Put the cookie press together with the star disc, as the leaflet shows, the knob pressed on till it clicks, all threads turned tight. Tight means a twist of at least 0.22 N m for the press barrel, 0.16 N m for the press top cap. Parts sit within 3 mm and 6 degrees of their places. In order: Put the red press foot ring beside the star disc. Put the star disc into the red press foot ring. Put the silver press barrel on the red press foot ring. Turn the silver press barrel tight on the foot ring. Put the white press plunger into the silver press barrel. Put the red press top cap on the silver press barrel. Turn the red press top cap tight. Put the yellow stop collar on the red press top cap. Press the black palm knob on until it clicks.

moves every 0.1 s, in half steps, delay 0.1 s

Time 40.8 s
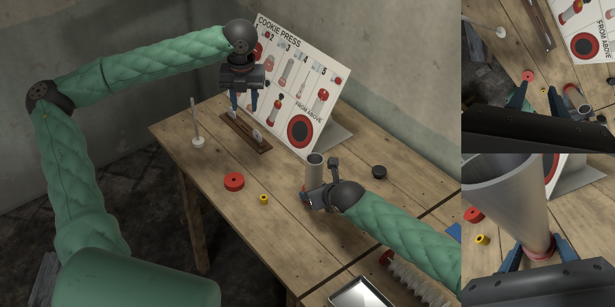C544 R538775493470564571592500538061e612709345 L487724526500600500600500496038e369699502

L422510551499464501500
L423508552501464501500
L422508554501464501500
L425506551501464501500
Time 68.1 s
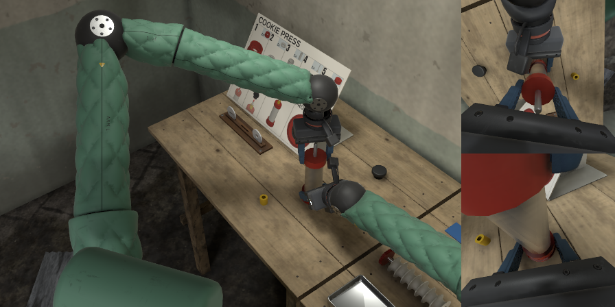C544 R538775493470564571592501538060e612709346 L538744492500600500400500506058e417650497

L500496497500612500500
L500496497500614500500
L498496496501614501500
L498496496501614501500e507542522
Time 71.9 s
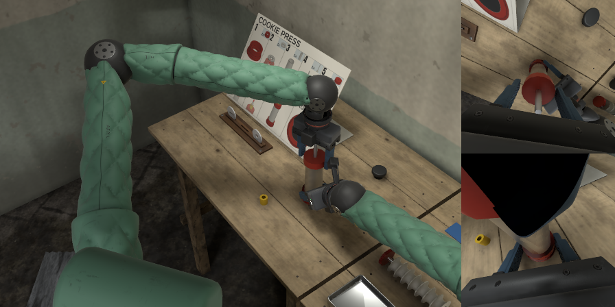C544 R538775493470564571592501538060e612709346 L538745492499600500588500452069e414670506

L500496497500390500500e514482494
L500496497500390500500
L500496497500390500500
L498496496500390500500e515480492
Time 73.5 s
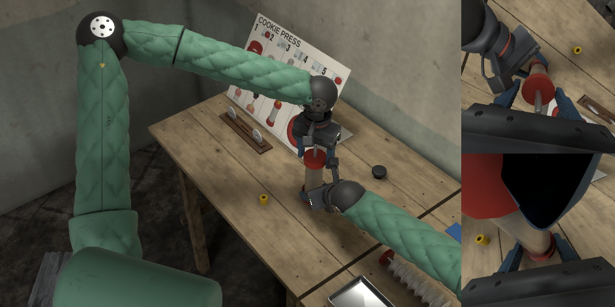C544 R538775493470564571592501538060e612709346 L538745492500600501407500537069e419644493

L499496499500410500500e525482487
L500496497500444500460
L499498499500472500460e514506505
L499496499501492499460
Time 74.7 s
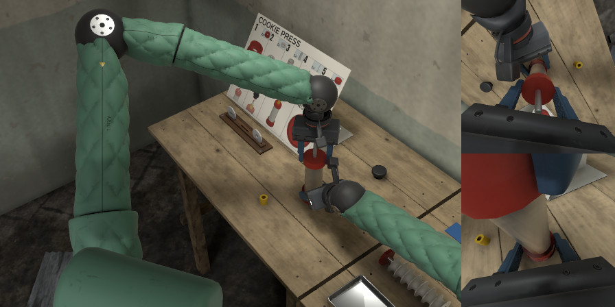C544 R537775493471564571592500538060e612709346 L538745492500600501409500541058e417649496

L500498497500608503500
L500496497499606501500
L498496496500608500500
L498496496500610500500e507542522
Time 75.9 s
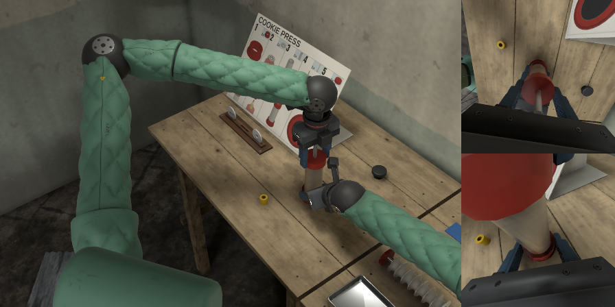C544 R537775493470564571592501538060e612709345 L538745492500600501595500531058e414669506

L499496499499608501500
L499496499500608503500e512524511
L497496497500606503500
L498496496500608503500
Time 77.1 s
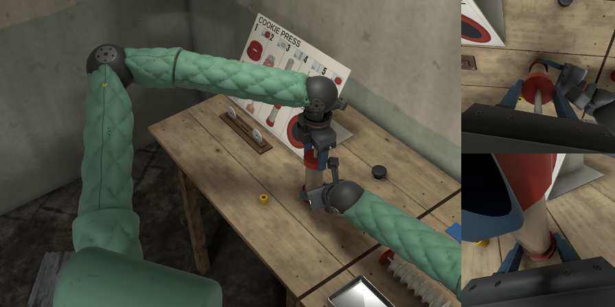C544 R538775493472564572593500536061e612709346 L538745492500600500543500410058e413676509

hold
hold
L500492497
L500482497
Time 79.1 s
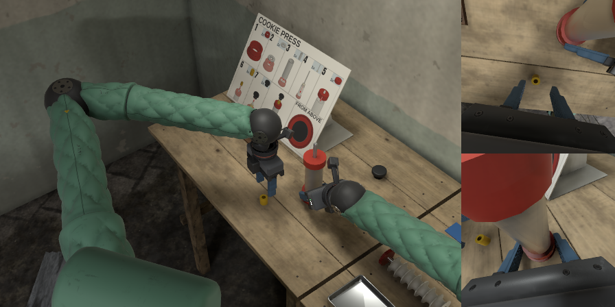C544 R538775493470564571592501538061e612709345 L504766487500600500548500412050e380700507

L493510496
L496504499
L497500497
hold
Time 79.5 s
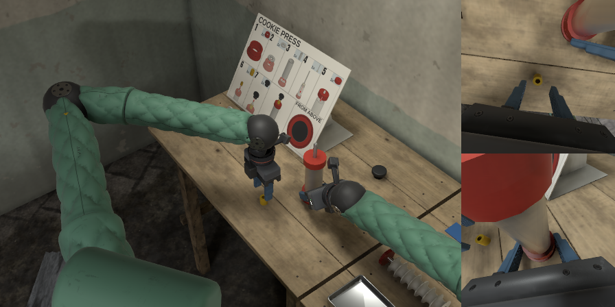C544 R538775493470564571592501538061e612709345 L503769487500600500548500412047e379701507

hold
hold
L500506500
L500516500499500499494
L501528501
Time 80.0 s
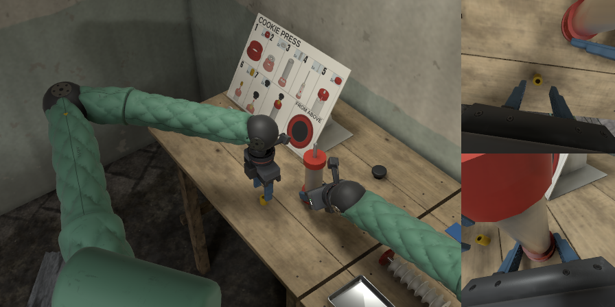C544 R538775493470564571592501538061e612709345 L503770487500600500548500412047e379702507

L501538501501500499489
L501532499
L500522497
L500508497
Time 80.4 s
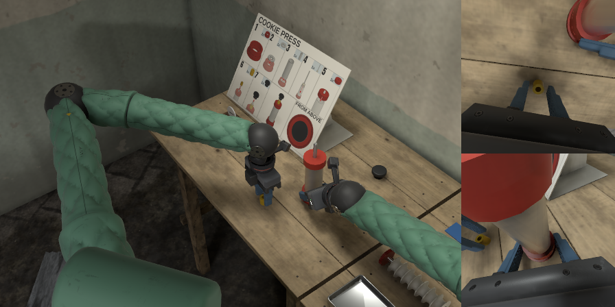C544 R538775493470564571592501538061e612709345 L504777488500600500548500412036e381702508

hold
hold
L499496499500500500464
hold
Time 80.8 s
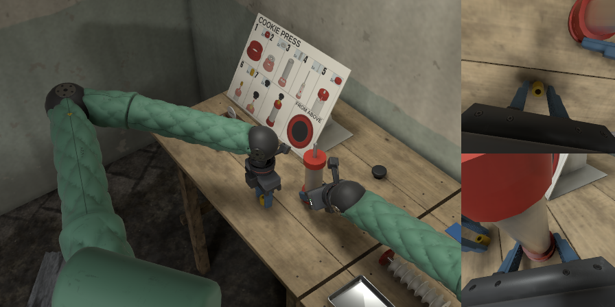C544 R538775493470564571592501538061e612709345 L504778488501600500548500412030e380702508

hold
hold
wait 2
L500486497
L500470497500498500500
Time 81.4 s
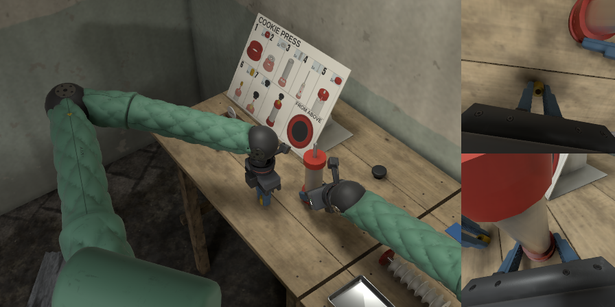C544 R538775493470564571592501538061e612709345 L504778488500600500548500412020e380702508

L500446497500494500500
L503426497500488500500
L508408497500478500500
L515398498499470501500
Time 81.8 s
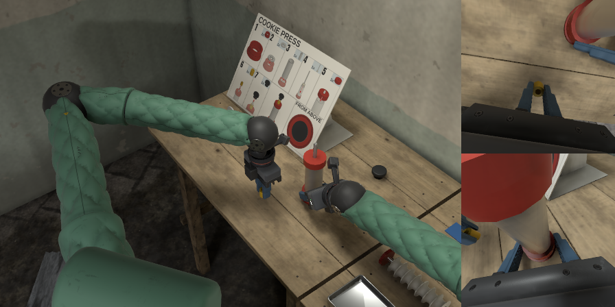C544 R538775493470564571592501538061e612709345 L504766488501600500554499416020e380698507

L520396496499466501500
L522390496501464501500
L525394499501464501500e535450500
L535402500500464500500
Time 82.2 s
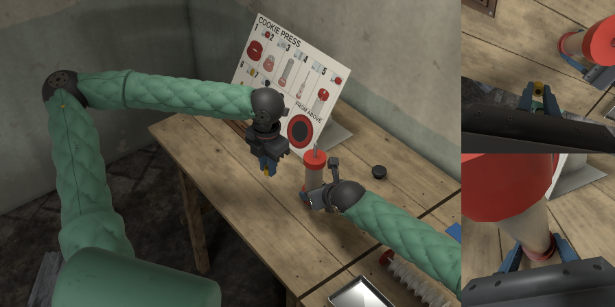C544 R538775493470564571592501538061e612709345 L509741488500600500576500435020e385688506

L554414503500464500500
L571428508500464500500
L587452511500464500500
L588476512500468500500e592448499
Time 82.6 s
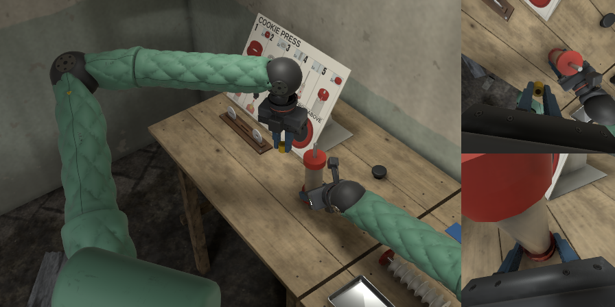C544 R538775493470564571592501538061e612709345 L521727490500600500589500455020e399672505

L573490509501474499500
L548498506501482499500
L529498504500490497500
L517498502500494500500
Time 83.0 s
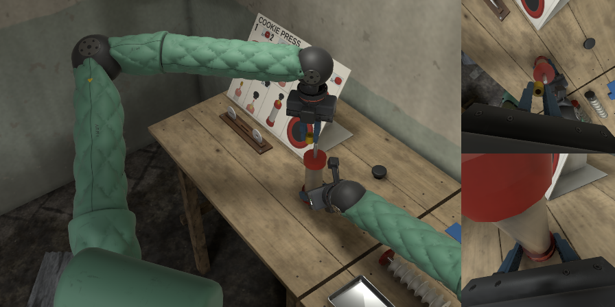C544 R538775493470564571592501538061e612709346 L536725492500600500596500472020e410666504

L510498498500496500500
L506498497
hold
hold
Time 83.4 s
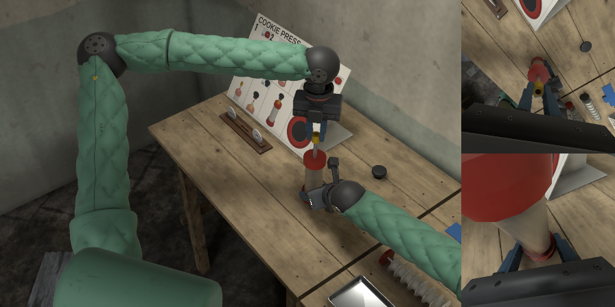C544 R538775493470564571592501538061e612709346 L538725492500600499596500474020e412665504

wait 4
L501502496
L500510494503500500500
L498512496
L498512496
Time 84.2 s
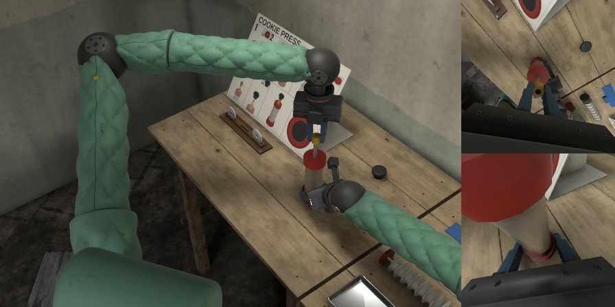C544 R538775493470564571592501538061e612709346 L538727492500600501596500474020e412666504

L498522496
L500534497
L500538497
L500536497
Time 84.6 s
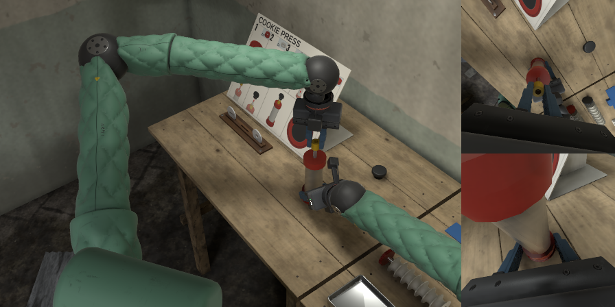C544 R538775493470564571592501538061e612709346 L538734492500600501596500474020e412668505

L497526497e513520509
L500516497
L500506497
hold
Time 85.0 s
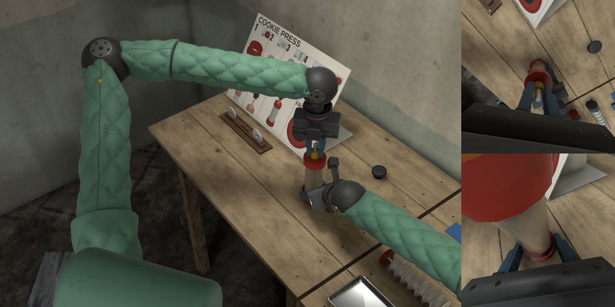C544 R538775493470564571592501538061e612709345 L538739492500600501596500474020e413670506

hold
L500498497500500500516
hold
hold
hold
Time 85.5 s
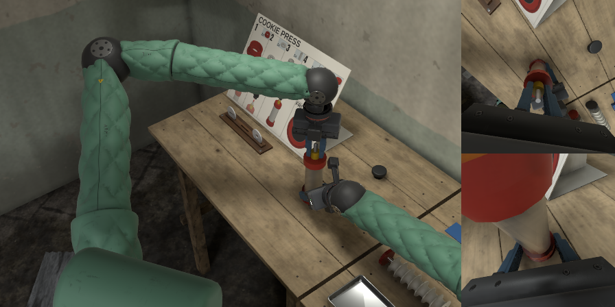C544 R538775493470564571592501538061e612709346 L538740492500600500596500474036e413670506

L498490496
L498480496
L500462497
L499440499
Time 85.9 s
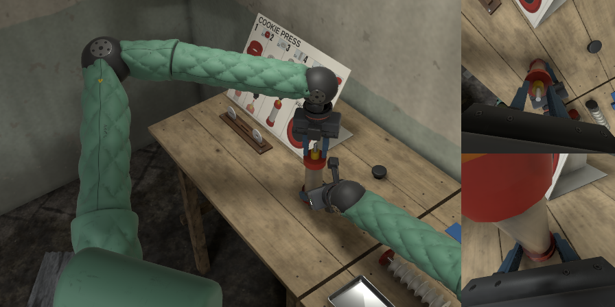C544 R538775493470564571592501538061e612709346 L538737492500600500596500474036e412669506

L503434500500496500500
L510438501500490500500
L527456506500484500500
L550474513500478500500e562482497
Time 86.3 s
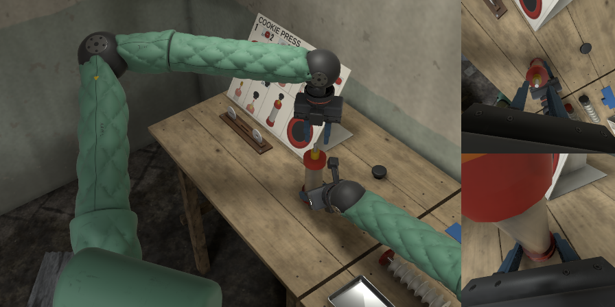C544 R538775493470564571592501538061e612709346 L539725493501600500598500478036e414663503

L570498520500474500510e585484498
L581526524500470500500e595492499
L579548523500466500518e595500499
L573564520500464500500e594510501
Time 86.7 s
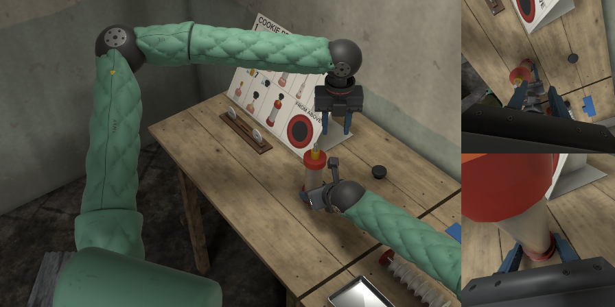C544 R538775493470564571592501538061e612709346 L555727498500600500600500499053e431660502

L565572521501464499508e587518503
L562580521501464499500e587524503
L561582519501464499506e585530501
L558580517501466499500
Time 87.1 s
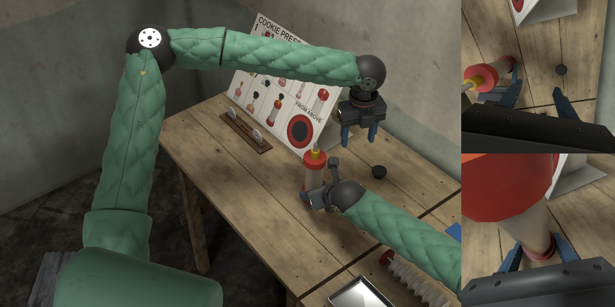C544 R538775493470564571592501538061e612709346 L569744502499600500597501525068e447663502

L555580517500466500500
L552574517500472500500
L543562515501480499500
L530544508
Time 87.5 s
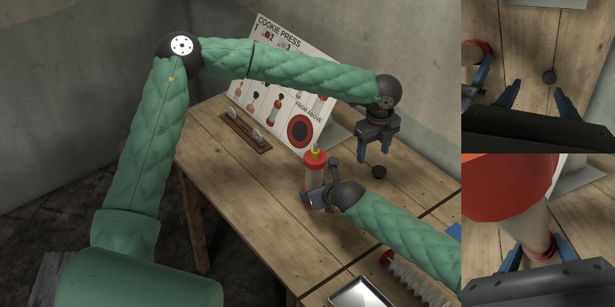C544 R538775493470564571592501538061e612709346 L582762507499600499588501548068e461668501

L517528505
L510516501
L507508501
L504502498
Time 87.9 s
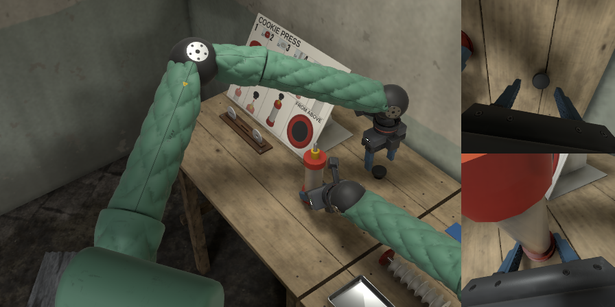C544 R538775493470564571592501538061e612709346 L585767508500600500587500549068e465671501

L501498499
hold
hold
hold
L500506497
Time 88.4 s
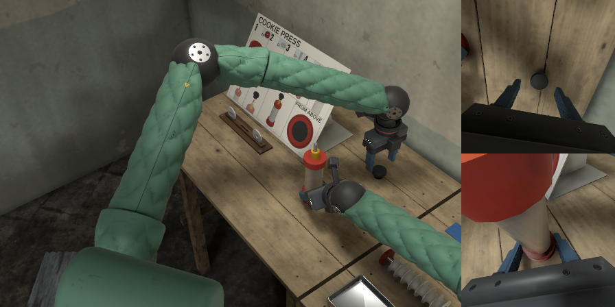C544 R538775493470564571592501538061e612709346 L586768508500600500587500549068e465671501

L501516499500500500493
L501532501
L501542501500500500494
L500538500
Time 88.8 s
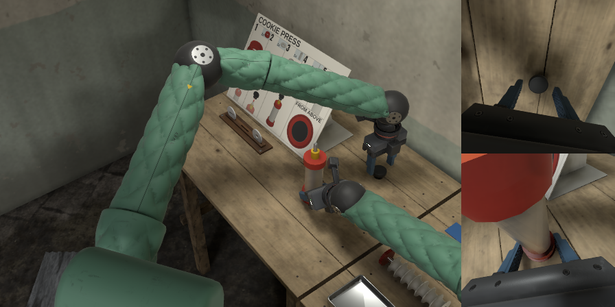C544 R538775493470564571592501538061e612709346 L586775509500600499587501548056e467674502

L499522499
L497508497
hold
hold
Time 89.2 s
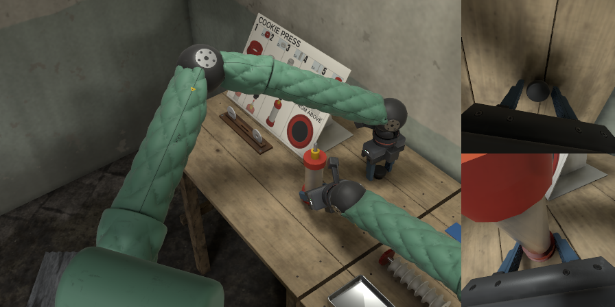C544 R538775493470564571592501538061e612709346 L586778509500600500587500549056e468676502

L500496497501500499460
L500496497501500499460
L500496497500500500460
L500496497500500500460
L500496497500500500490
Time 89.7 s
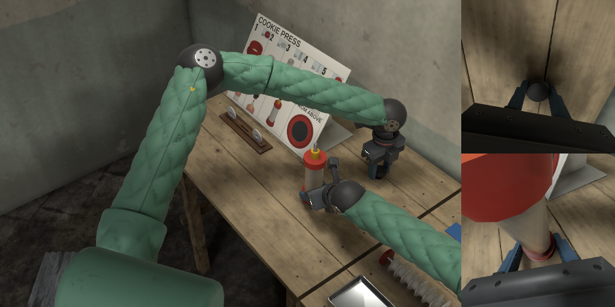C544 R538775493470564571592501538061e612709346 L586778509500600500587500549040e467676502

L499496499501500501490
L499496499501500501490
L500496497500500500500
hold
hold
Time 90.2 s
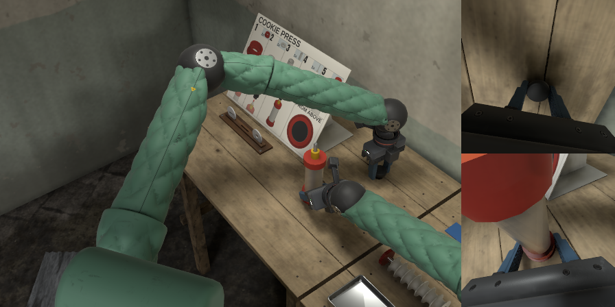C544 R538775493470564571592501538061e612709346 L586778509500600500587500549040e468676502

hold
L499486499
L499472499
L498450496
L494428495
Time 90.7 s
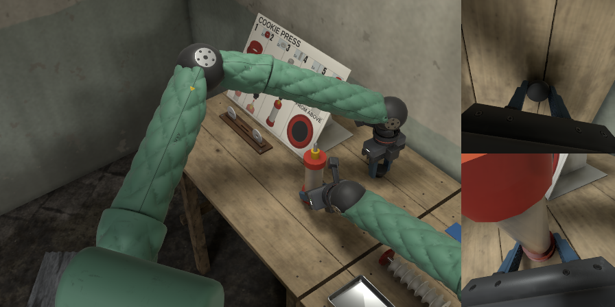C544 R538775493470564571592501538061e612709346 L586775509500600500587500549040e466673502

L480412493
L461406489
L445408486
L437416484
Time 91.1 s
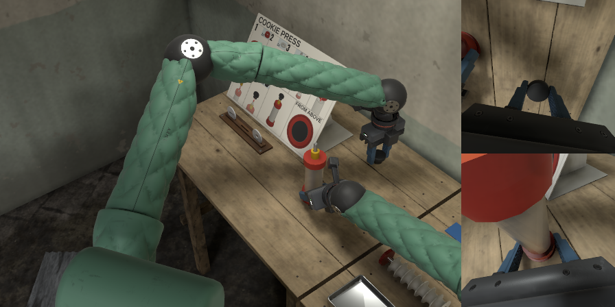C544 R538775493470564571592501538061e612709346 L581757508500600500587500548040e456665501

L431420481
L430422480
L427424477
L428426475
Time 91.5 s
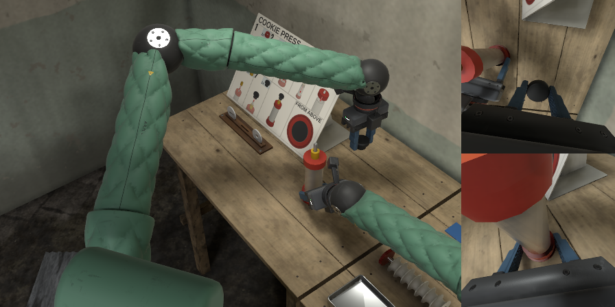C544 R538775493470564571592501538061e612709346 L566741504501600500587499548040e439659501

L429428471e439494502
L427432467
L426450463
L429470463
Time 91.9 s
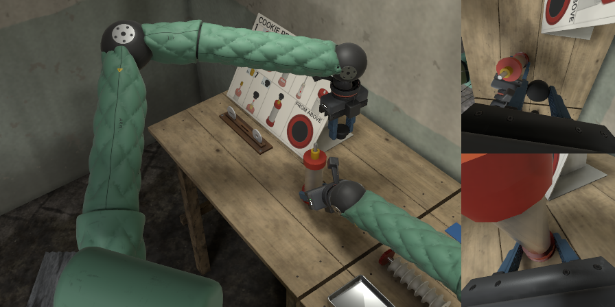C544 R538775493470564571592501538061e612709346 L550727498501600500587499548040e422656501

L443488470
L459500477
L475502483
L485502489
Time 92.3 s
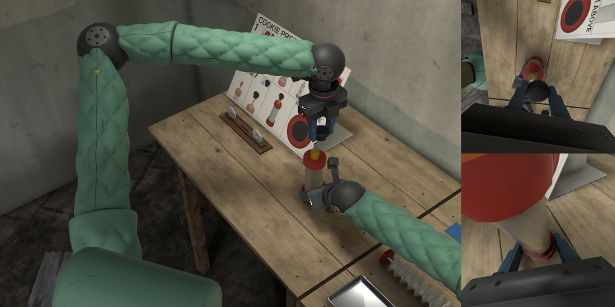C544 R538775493470564571592501538061e612709346 L539725493500600500587500548040e413658501

L493498493
L496498496
hold
hold
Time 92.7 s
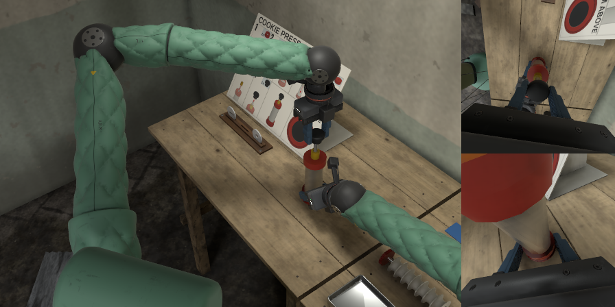C544 R538775493470564571592501538061e612709346 L538725492500600500587500549040e412658501

hold
L498496496
hold
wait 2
L500502497
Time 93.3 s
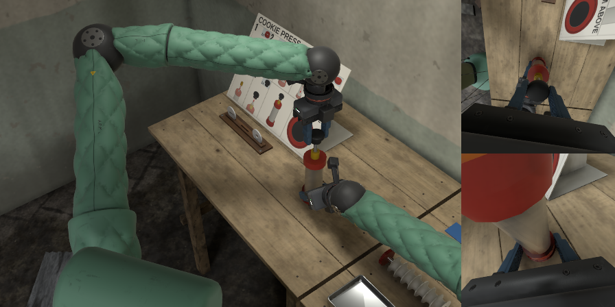C544 R538775493470564571592501538061e612709346 L538725492500600500587500549040e412658501

L498510496
L497514497
L499514499
L500514497
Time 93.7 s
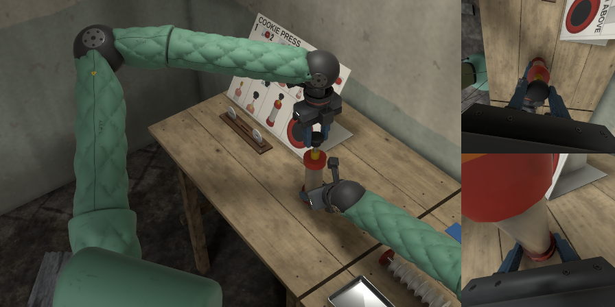C544 R538775493470564571592501538061e612709346 L538729492500600500587500549040e412659501

L498514496
L498508496
hold
L500500497500500500500
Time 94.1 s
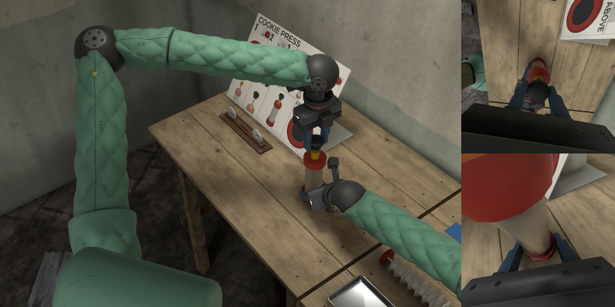C544 R538775493470564571592501538061e612709346 L538730492500600500587500549040e412660502

hold
L498502496
L498508496
L498516496
L499522499e515518511
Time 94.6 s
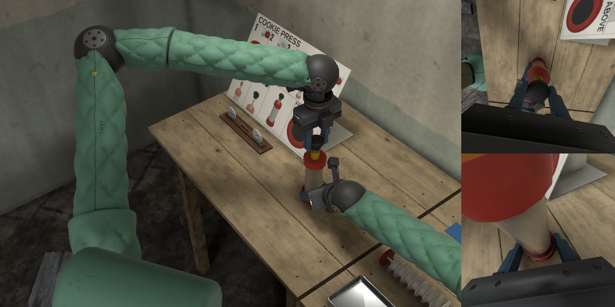C544 R538775493470564571592501538061e612709346 L538731492501600500587499548040e412660502

L499526499
L499526499
hold
L497518497
L497508497
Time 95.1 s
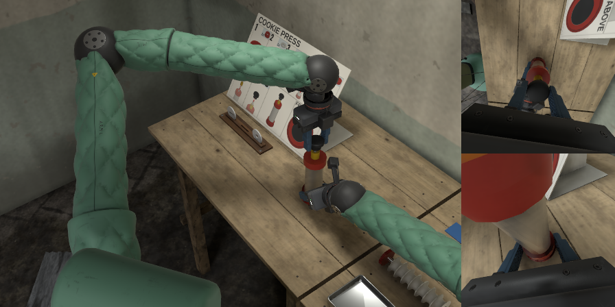C544 R538775493470564571592501538061e612709346 L538731492501600500588499548040e412661502

L497496497
L497486497
hold
hold
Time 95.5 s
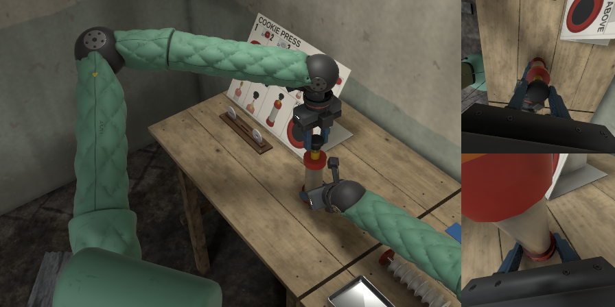C544 R538775493470564571592501538061e612709346 L538730492500600500587500549040e412660502

L498500496
L498506496
hold
hold
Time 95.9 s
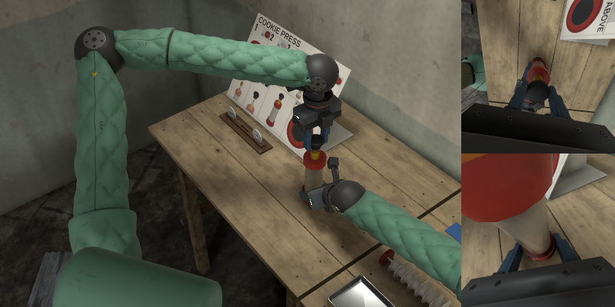C544 R538775493470564571592501538061e612709346 L538731492501600500587499548040e412661502

hold
R500496497501500499526 L500498497500500500522
hold
hold
hold
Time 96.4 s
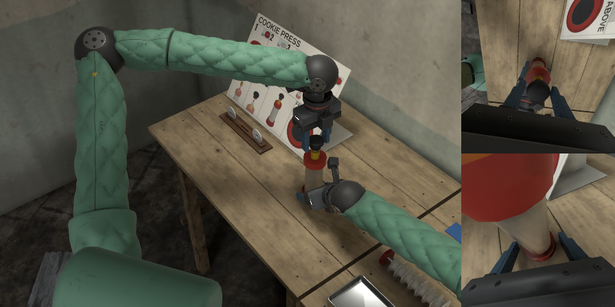C544 R538775493471564571592500538087e612709346 L538731492501600500587499548062e412661502

hold
hold
R500494492 L498490496
R503486484 L498480496
R511470470 L500462497
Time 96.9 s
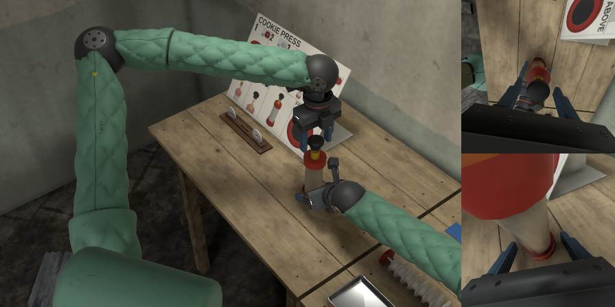C544 R538774492471564571592500538087e612708344 L538729492501600500587499548062e412660502

R517452451 L500440497
R522440439 L498424496
R522432439 L498418496
R517440454 L500434497e514488494
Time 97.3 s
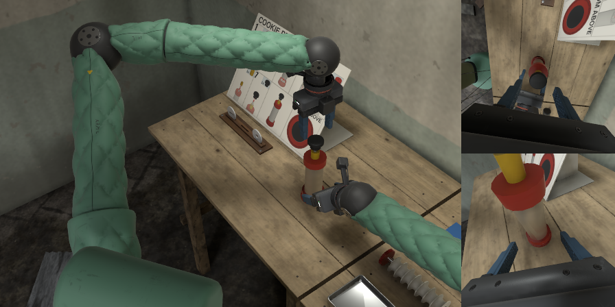C544 R543762480471564571592500538087e617700332 L538715492501600500587499548062e411655499

R510458471 L500454500
R505476486e502488489 L500476500
R501490493
hold
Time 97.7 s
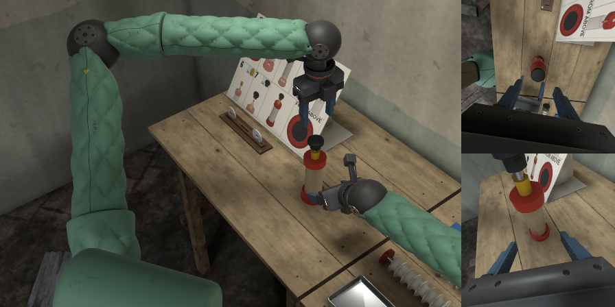C544 R544757477471564571592500538087e618696328 L538709492501600500587500549062e411654498

hold
hold
L498496496
hold
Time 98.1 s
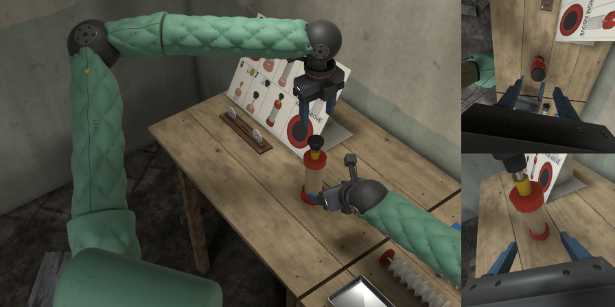C544 R544757476471564571592500538087e618696328 L538709492501600500587499548062e411654498

hold
hold
hold
hold
